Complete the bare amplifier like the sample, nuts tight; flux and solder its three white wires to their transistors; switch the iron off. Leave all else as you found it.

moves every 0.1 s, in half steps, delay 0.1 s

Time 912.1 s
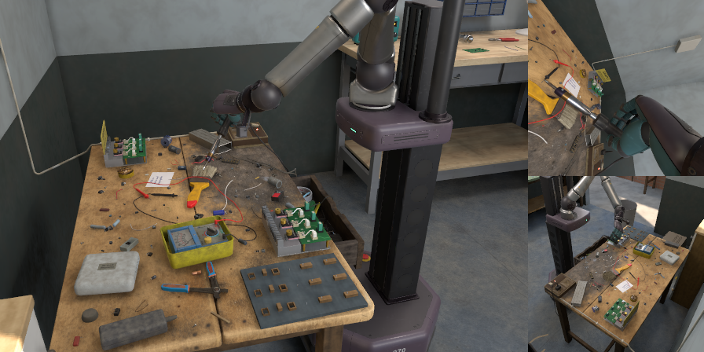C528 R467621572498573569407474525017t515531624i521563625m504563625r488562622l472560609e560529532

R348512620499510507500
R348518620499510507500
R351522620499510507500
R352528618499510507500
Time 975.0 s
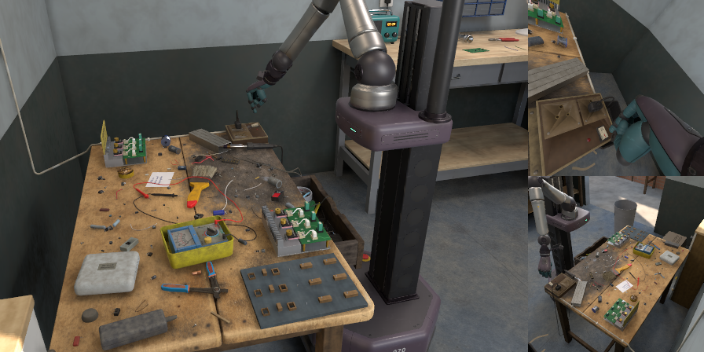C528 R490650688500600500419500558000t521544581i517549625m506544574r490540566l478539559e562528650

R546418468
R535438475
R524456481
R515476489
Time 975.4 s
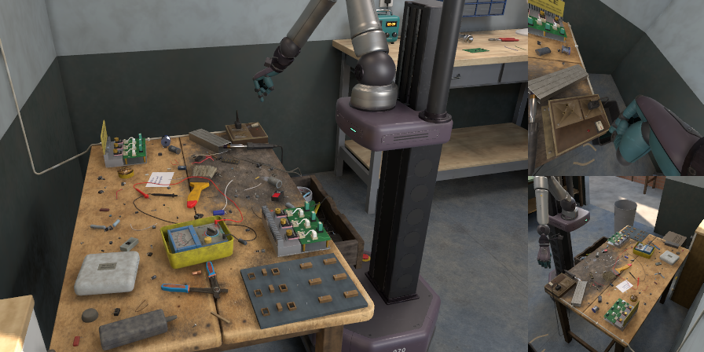C528 R496639684500600500419500558000t521544581i517548625m506544574r490540566l478539559e564519640

R508488494
hold
hold
hold
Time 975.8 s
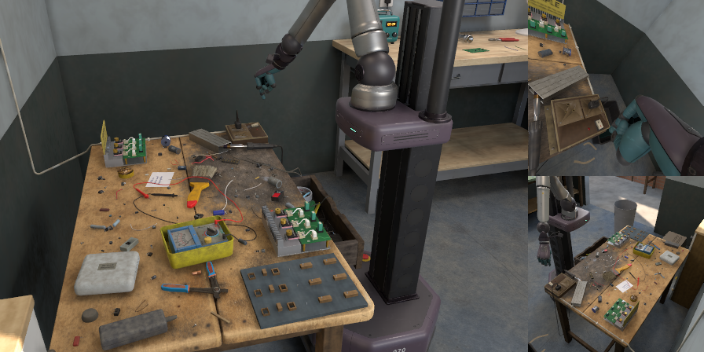C528 R497637683500600500419500558000t521544581i517548625m506544574r490540566l478539559e563516636

Rt499500502i499503501m500500501
Rt499498517i499517504m500501512r500499505l500500501
Rt496481538i500532505m499510532r499501524l501497514
Rt495458539i501548499m498539545r498527550l499510539
Rt495448523i504536497m498559536r498555549l495544546
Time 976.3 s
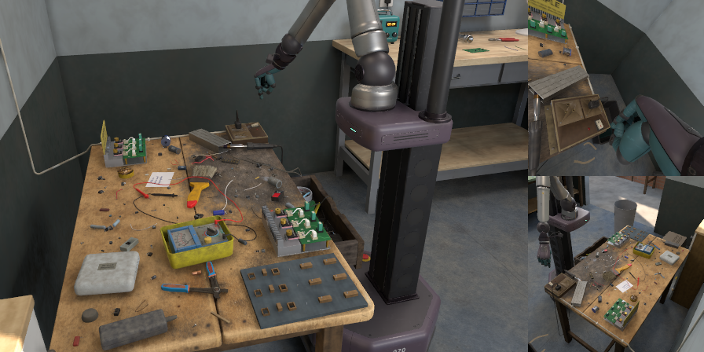C528 R497637683500600500418500558000t520541601i516565628m506545590r490538575l478537563e563516635

Rt498465506i502526495m499543517r499563527l494566526
Rt499482498i503513496m500524501r500536505l496549504
Rt500493498m500510499r500518497l499524493
Rl500508496
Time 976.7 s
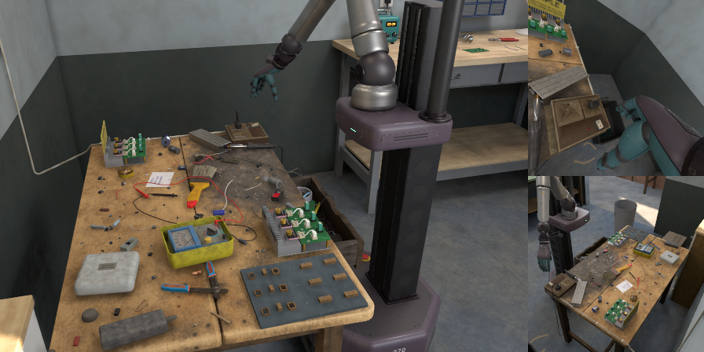C528 R497637683500600500418500558094t515492624i519603625m504599626r488600623l472596607e563516635

hold
hold
hold
hold
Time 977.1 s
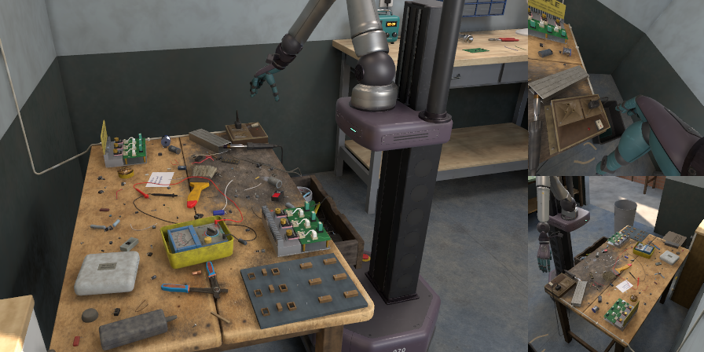C528 R497637683500600500418500558096t515488623i521602625m504606625r488607621l472604603e563516635

hold
hold
hold
hold
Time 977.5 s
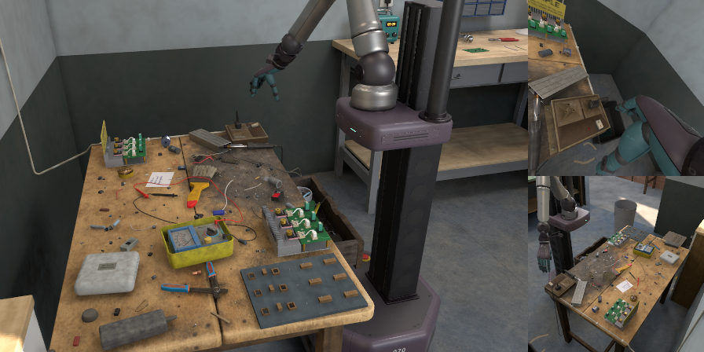C528 R497637683500600500418500558096t515488623i521602625m504606625r488607621l472604602e563516635

hold
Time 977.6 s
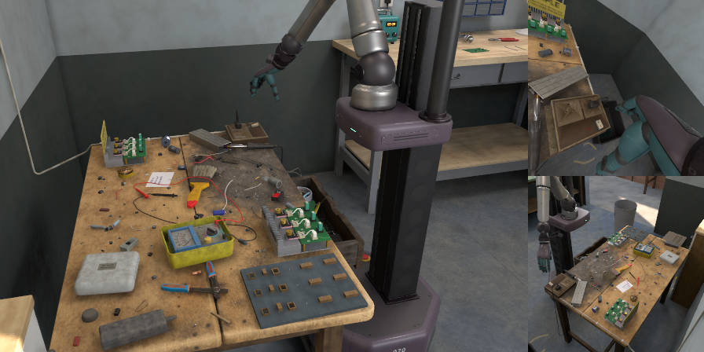C528 R497637683500600500418500558096t515488623i521602625m504606625r488607621l472604602e563516635

hold
hold
hold
hold
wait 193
done
